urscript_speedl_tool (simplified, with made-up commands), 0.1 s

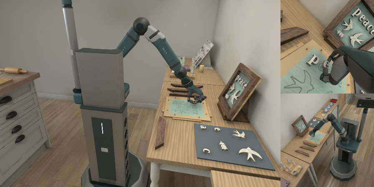R 361 542 1014, -1 100 0, 98 1 -19, 13, tips 17 28 106, 18 66 108, 6 45 62. Base. Camera 1432, 0 42 91, 100 -1 0

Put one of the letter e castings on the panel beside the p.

speedl(in_tool([-0.002, 0.006, 0.034, -0.04, 0.00, 0.01]), a=5)
rq_move(255)
set_thumb([0.000, 0.000, 0.000])
set_index([0.000, 0.000, 0.000])
set_middle([0.000, 0.000, 0.000])
set_base([0.000, 0.000, 0.00])
